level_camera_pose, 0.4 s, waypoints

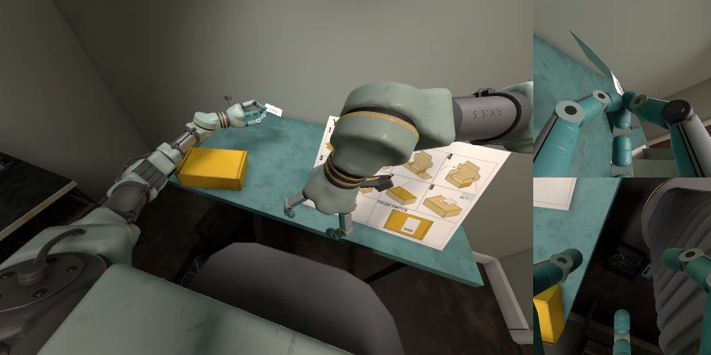R 105 347 199, -6 99 13, -43 9 -90, 84, tips 0 -50 147, 43 25 146, -43 25 146. L -14 365 671, 89 2 45, 1 -100 1, 0, tips 0 8 146, 6 -4 145, -5 -4 146. Base. Head 17 49. Camera 542, 0 76 65, 100 0 0
R526587300494599513457509410084t500500500i500500500m500500500 L496591418589502545501400501000t500500500i500500500m500500500 B500500500 E500500

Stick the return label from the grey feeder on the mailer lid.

R526586299494599513457509410084t500501500 L496591417589502545501400501001t500487492i486509490m514509490 B528579579
